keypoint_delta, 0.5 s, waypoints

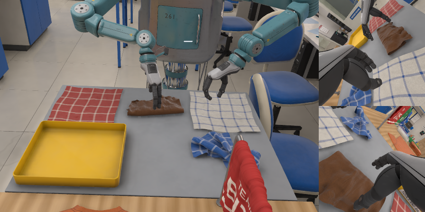R 8 620 971, 0 100 0, 24 0 -97, 96, tips 15 -12 123, 21 106 124, 4 107 125. L 236 582 946, -2 100 -10, 94 5 33, 30, tips 15 -24 124, 21 -69 125, 4 -69 125. Base. Camera 685, 3 56 83, 100 -5 0

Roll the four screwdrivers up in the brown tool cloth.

R505503501499500500501500500t500500500i499500500m500500500 L500500500504501502496500499t500500500i500500500m500500500 B500500500
